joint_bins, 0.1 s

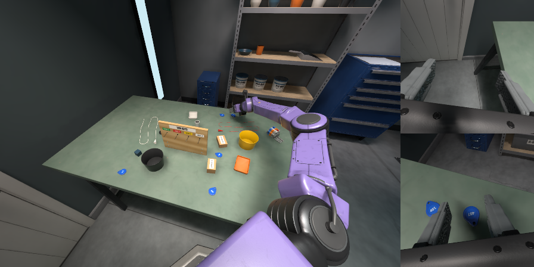R joints 108 67 46 58 101 24 -1, 653 -667 54, 73 -23 -64, -30 -95 0, 52. L joints 138 79 67 132 30 113 39, 482 351 253, 63 34 -69, 47 -88 0, 94. Torso joints 650. Base. Head -32 43. Camera 120 -44 571, 61 -39 -69, -54 -84 0

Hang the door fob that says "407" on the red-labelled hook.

125 127 130 126 131 127 126 142 128 128 128 128 128 128 128 255 128 128 128 128 128 128
